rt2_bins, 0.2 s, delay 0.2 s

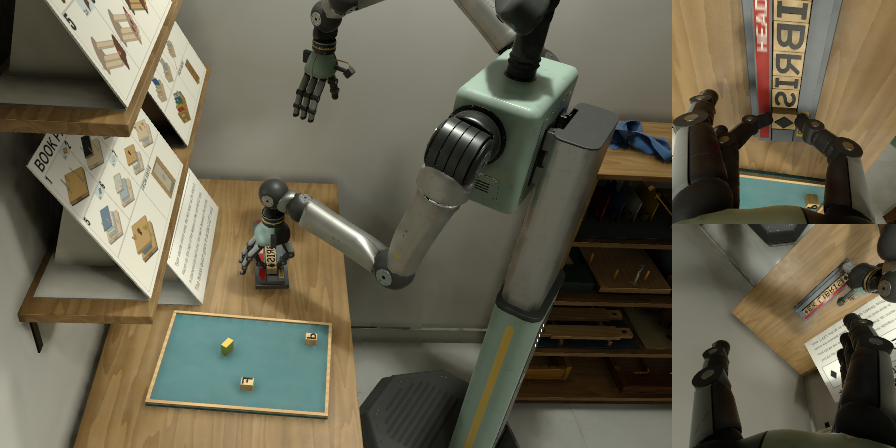R 545 1 426, 0 0 -100, 0 100 0, 126, tips 0 -75 145, 23 74 147, 0 74 147, -23 74 147. L 510 240 49, 0 -1 -100, -77 -63 0, 23, tips 0 21 144, 23 -79 145, 0 -19 146, -23 -77 145. Base. Camera -262 1307 1205, 38 -70 -61, -84 -54 9

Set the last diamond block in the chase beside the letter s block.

0 128 128 128 128 128 128 0 128 128 128 128 128 128 128 128 128 128 128 128 129 127 128 128 128 128 236 128 135 130 128 127 128 128 118 131 128 128 128 128 128 128
